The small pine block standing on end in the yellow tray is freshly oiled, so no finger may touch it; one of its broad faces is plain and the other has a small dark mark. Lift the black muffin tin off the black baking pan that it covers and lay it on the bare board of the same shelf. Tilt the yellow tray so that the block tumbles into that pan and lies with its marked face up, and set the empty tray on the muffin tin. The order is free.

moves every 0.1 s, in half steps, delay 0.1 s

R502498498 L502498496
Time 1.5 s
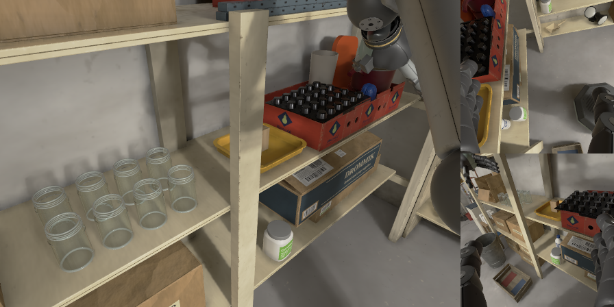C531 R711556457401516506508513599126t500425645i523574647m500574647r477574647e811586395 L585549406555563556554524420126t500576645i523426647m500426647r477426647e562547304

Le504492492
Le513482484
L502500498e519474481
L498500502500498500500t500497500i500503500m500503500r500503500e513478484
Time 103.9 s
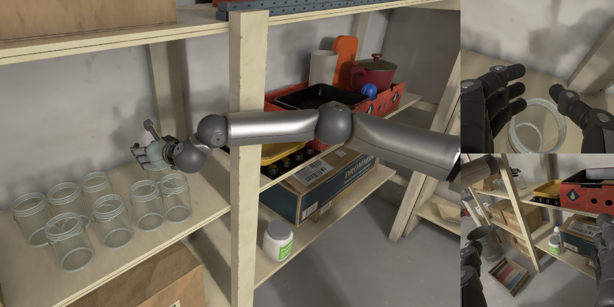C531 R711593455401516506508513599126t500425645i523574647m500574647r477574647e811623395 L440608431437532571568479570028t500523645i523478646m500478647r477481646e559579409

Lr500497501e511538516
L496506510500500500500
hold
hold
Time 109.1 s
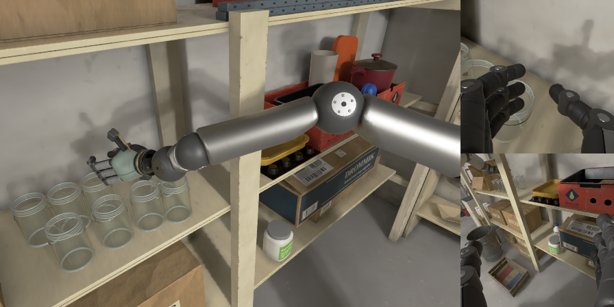C531 R711593457401516506508513599126t500425645i523574647m500574647r477574647e811623395 L418603406416527546542480588028t500523645i523478646m500478647r477478647e550557380

L475494467502486502500
L489496484
L498496494500496502500
L502496498
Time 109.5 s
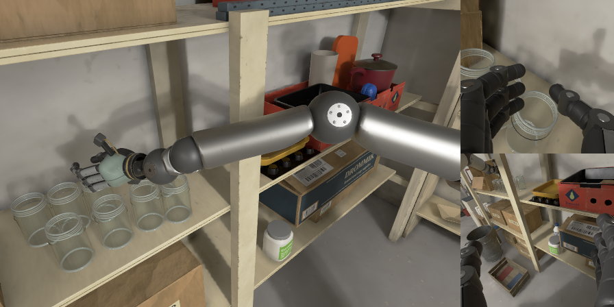C531 R711593457401516506508513599126t500425645i523574647m500574647r477574647e811623395 L412603400412526539535480592028t500523645i523478646m500478647r477478647e548561378

L504496500500500500500
hold
hold
hold
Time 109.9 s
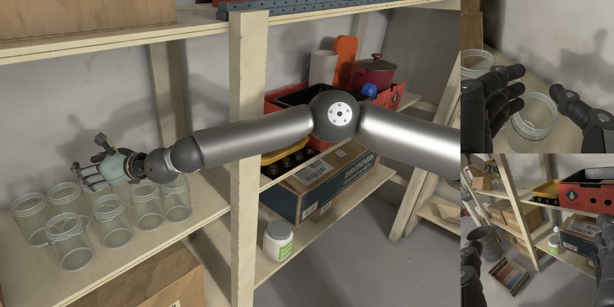C531 R711593457401516506508513599126t500425645i523574647m500574647r477574647e811623395 L412603401411525538534480592028t500523645i523478646m500478647r477478647e549560378

hold
hold
L504496498
hold
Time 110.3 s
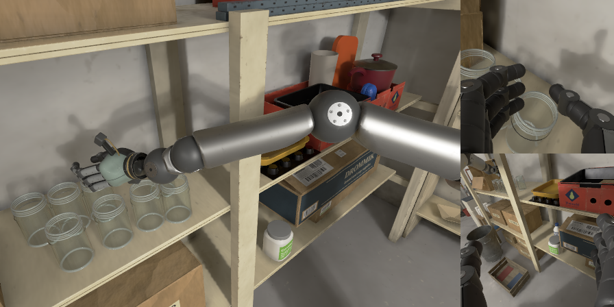C531 R711593457401516506508513599126t500425645i523574647m500574647r477574647e811623395 L412603401411525538534480592028t500523645i523478646m500478647r477478647e549560378

hold
hold
L492504500
L484510503500502500500
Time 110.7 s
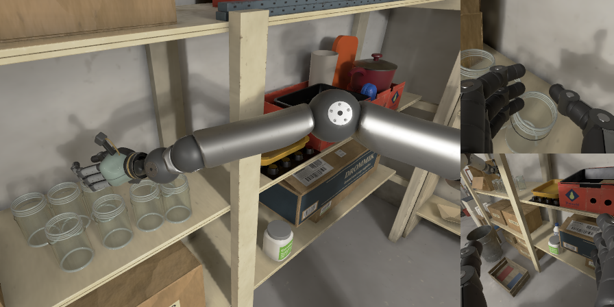C531 R711593457401516506508513599126t500425645i523574647m500574647r477574647e811623395 L412603401411525538534480592028t500523645i523478646m500478647r477478647e549560378

L478516505
L476518503500502500500
L484514499
L496508498
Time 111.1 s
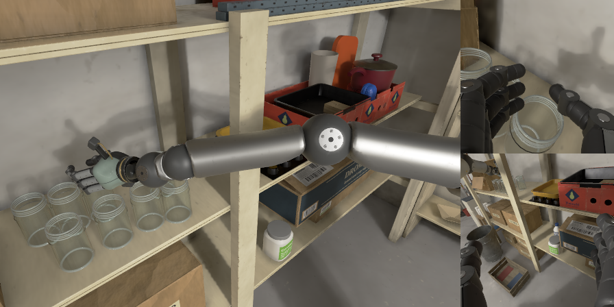C531 R711593457401516506508513599126t500425645i523574647m500574647r477574647e811623395 L407607402412526540535480591028t500523645i523478646m500478647r477478647e545570374

hold
hold
hold
L502498496
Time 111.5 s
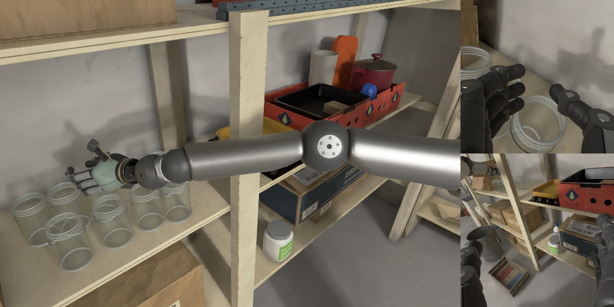C531 R711593457401516506508513599126t500425645i523574647m500574647r477574647e811623395 L407608403412526540535480591028t500523645i523478646m500478647r477478647e545573373

hold
hold
L502498498
L504500498
